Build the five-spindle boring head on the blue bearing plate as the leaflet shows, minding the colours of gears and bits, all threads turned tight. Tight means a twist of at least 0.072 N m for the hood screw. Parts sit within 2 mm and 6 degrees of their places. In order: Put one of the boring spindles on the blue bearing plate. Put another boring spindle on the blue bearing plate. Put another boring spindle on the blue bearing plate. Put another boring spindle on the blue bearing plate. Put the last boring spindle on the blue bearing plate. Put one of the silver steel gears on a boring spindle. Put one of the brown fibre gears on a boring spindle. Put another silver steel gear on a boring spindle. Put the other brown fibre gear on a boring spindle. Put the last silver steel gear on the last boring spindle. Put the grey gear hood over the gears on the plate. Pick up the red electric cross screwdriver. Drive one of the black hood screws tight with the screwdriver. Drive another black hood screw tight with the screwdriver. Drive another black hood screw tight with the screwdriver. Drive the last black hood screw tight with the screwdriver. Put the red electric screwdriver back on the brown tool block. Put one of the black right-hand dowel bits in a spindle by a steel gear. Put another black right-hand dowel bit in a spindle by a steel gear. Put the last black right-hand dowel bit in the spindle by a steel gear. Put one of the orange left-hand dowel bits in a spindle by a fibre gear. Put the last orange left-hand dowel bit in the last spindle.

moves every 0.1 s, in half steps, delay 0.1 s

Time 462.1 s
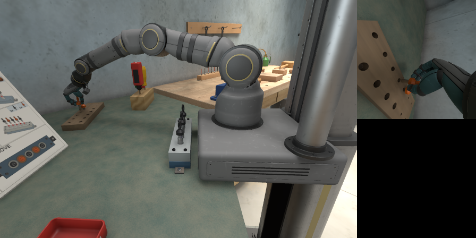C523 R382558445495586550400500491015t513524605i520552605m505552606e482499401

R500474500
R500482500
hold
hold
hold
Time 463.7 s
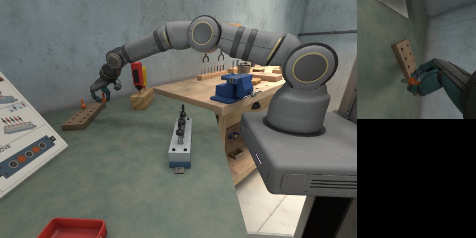C523 R419553433495586550400499491015t513524605i520552605m505552606e517497389

B487502500
B492492500
B487481499
B481473499
B481475499
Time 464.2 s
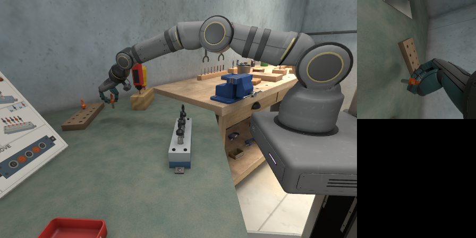C523 R427554435496586550400500491015t513524605i520552605m505552606e526497389

B489486499
hold
hold
hold
hold
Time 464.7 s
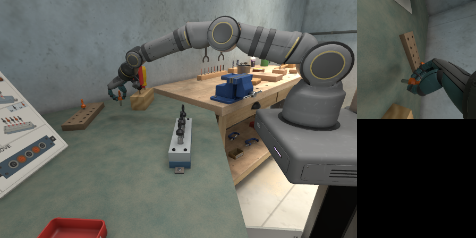C523 R431553440495586550400500491015t513524605i520552605m505552606e532497396

hold
Rt499509498
hold
hold
R506490498
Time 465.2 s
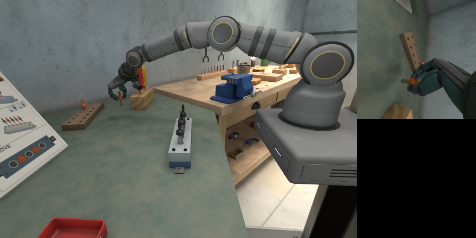C523 R432553441495586550400500491015t512524605i520552605m505552606e532497396

R510482492
R527474476500502500500
R543472458500504500500
R569472437500506500500
R587476423500508500500
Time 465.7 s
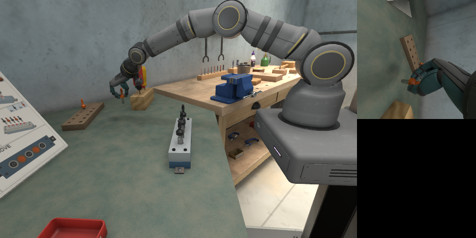C523 R437549436496586550400499493015t512524605i520552605m505552606e535488393

R602480413499508498500
R607482408499508498500
R608482406499510498500
R608482404499510498500
R608482404499510498500
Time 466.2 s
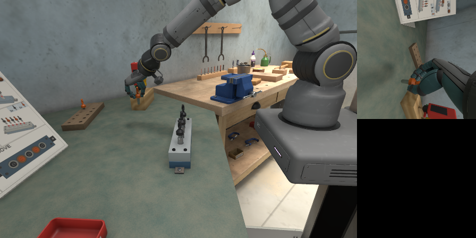C523 R459545416498586550400499498015t512524605i520552605m505552606e548466374

R608482404499508498500
R606482407499508498500
R605482407499510498500e604462475
R601484409499510498500e606462528
R598488412501510497500t502509498m500496499
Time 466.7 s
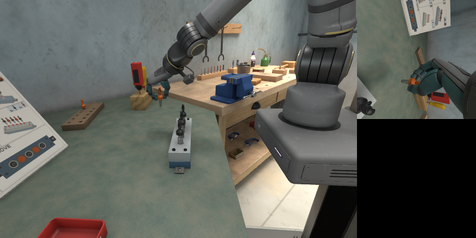C523 R480542397501587550400499504015t512524605i520552605m505552606e568456356

R584504426501508497500
R565522443
R538530467502504499500
R518528482
R505518496
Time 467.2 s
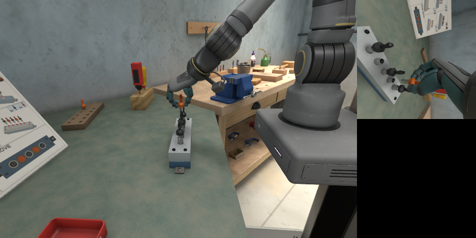C523 R498544381504587550400500509015t513524605i520552605m506552606e581451370

hold
hold
R498498501
hold
hold
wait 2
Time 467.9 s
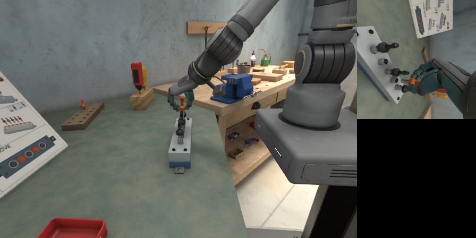C523 R499546381505587550400500509015t513524605i520552605m506552606e580451366

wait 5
R499500503
hold
hold
hold
R503506497
R506510493
R506514493
R504514498
R500514504
R495512509
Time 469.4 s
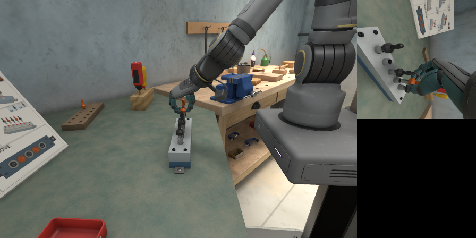C523 R500548380505587550400500509015t513524605i520552605m506552606e580452363

R493510509
R493510509
R496508506
R497508503
R499506503
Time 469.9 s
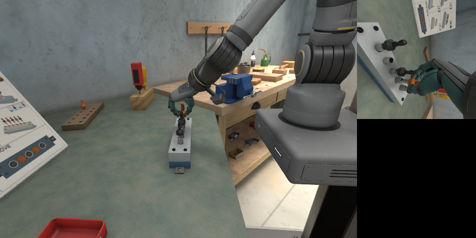C523 R499551381505587550400500509015t513524605i520552605m506552606e578453358

R500506500
R500504500
hold
hold
hold
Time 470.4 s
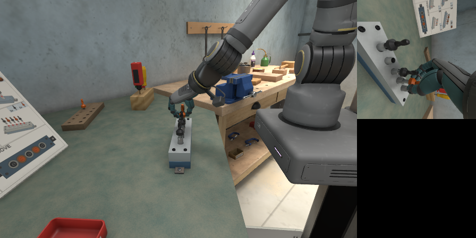C523 R499552381505587550400500509015t513524605i520552605m506552606e577454356

R499504503
R499510503
R499514503
R498514501
R498510501
hold
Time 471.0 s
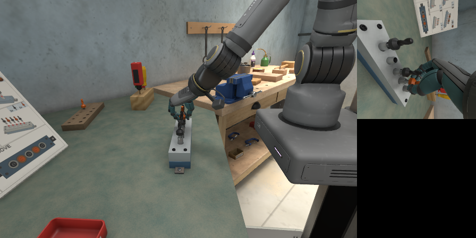C523 R499554381505587550400500509015t513524605i520552605m506552606e576455352

hold
hold
Rt500507498i500497499
Rt500502500i500499500m500499500
Rt500499500i500501500m500501500
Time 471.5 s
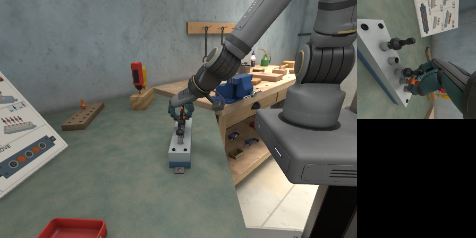C523 R498555381505587550400500509015t513524605i520552605m506552606e575455351

Rt500499500m500501500
Rt500498500i500502500m500502500
Rt500498500i500503500m500503500
Rt500495500i500506500m500507500
Rt500493500i500508500m500509499
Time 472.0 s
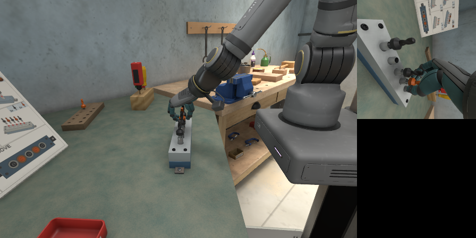C523 R498555381505587550400500509022t512521605i520555605m506555606e575455351

hold
Rt500497499i500504500
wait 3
Rm500499500
hold
hold
R499492503
R499482503
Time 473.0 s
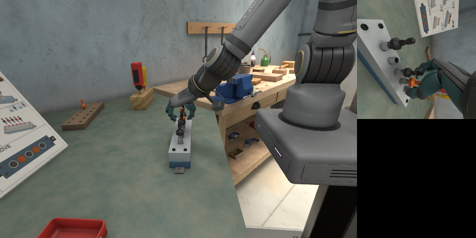C523 R498555381505587550400500509035t512515604i520563605m506563605e575455351

R498464501
R500450500
R500440500
R501440502
R500452504
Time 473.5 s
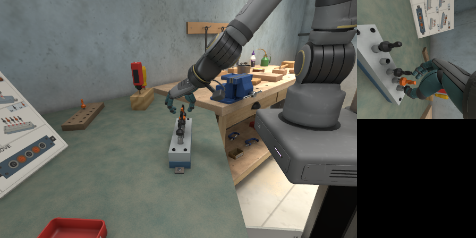C523 R498548381504587550400500509035t512515604i520563605m506563605e580452365

R500468504
R499484503
hold
R500498500
hold
